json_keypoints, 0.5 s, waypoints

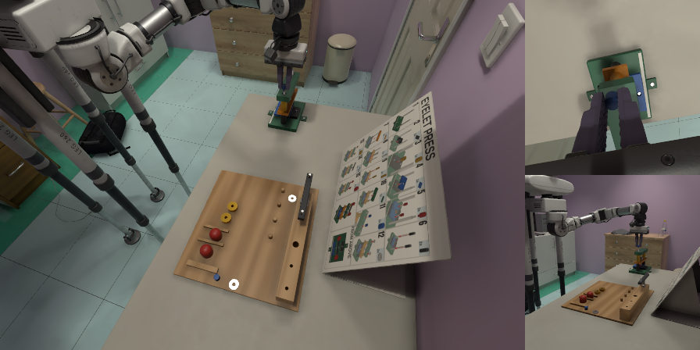R 724 172 192, -1 0 -100, -100 5 1, 13. Base. Camera 852 -489 639, -19 56 -81, 97 26 -5
{"arm": {"points": [725.0, 172.5, 311.6, 740.4, 171.3, 191.5, 707.9, 172.8, 191.7]}, "base": [0.0, 0.0, 0.000]}

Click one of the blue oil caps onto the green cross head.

{"arm": {"points": [723.2, 223.0, 293.6, 732.8, 222.9, 173.6, 712.9, 224.0, 173.6]}, "base": [-0.6, 0.2, 0.000]}
